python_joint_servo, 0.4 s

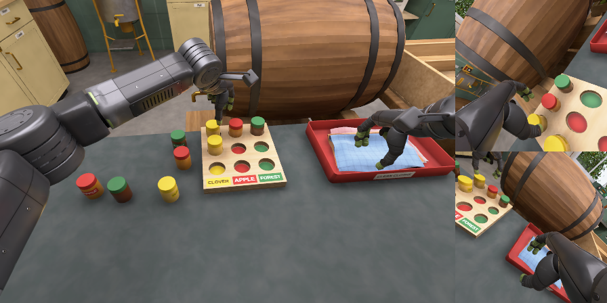R joints 89 83 -74 124 -107 69 -142, 435 -341 152, 0 0 -100, 100 9 0, 52, tips 14 13 124, 24 79 125, 7 80 125, -10 41 66, -22 40 59. L joints 90 10 -80 66 59 -67 39, 643 -23 113, 0 0 -100, -94 34 0, 58, tips 15 -10 124, 24 -84 125, 7 -84 125, -10 -40 66, -21 -39 59. Torso joints 244. Base. Head -3 42. Camera 118 -7 512, 68 -4 -73, -5 -100 0
right.servo_j([1.558, 1.445, -1.293, 2.163, -1.868, 1.211, -2.470])
right.gripper.move(0.052)
right.move_thumb(0.014, 0.013, 0.124)
right.move_index(0.024, 0.079, 0.125)
right.move_middle(0.007, 0.080, 0.125)
right.move_ring(-0.010, 0.041, 0.066)
right.move_little(-0.022, 0.040, 0.059)
left.servo_j([1.571, 0.182, -1.392, 1.158, 1.034, -1.162, 0.679])
left.gripper.move(0.058)
left.move_thumb(0.015, -0.010, 0.124)
left.move_index(0.024, -0.084, 0.125)
left.move_middle(0.007, -0.084, 0.125)
left.move_ring(-0.010, -0.040, 0.066)
left.move_little(-0.021, -0.039, 0.059)
torso.move(0.244)
base.move(0.000, 0.000, 0.000)
head.move(-0.052, 0.734)

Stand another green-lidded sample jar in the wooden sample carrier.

right.servo_j([1.557, 1.446, -1.294, 2.162, -1.867, 1.209, -2.472])
right.move_thumb(0.015, 0.013, 0.124)
right.move_index(0.024, 0.080, 0.125)
right.move_little(-0.021, 0.039, 0.059)
left.servo_j([1.554, 0.367, -1.382, 1.336, 1.058, -1.170, 0.665])
left.gripper.move(0.059)
left.move_ring(-0.010, -0.040, 0.065)
